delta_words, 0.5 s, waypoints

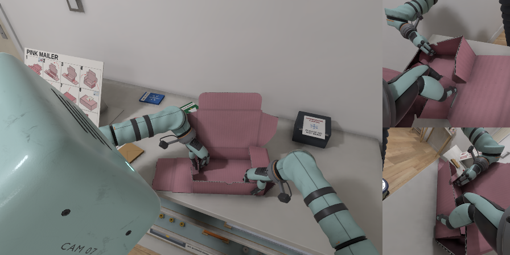R 178 667 445, 0 100 1, -82 0 58, 0, tips 20 35 103, 16 46 104, 4 43 101. L 12 677 551, 0 100 0, -89 0 46, 0, tips 22 -34 103, 17 -41 105, 4 -34 100. Base. Camera 691, -2 67 75, 100 3 0

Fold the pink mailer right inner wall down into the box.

R left 37 up 1 near 33 cw 12 open 1t492526485i500478488m500500500 L down 5 near 1 tipaway 0t494471483i497524486m500501500 B500500500
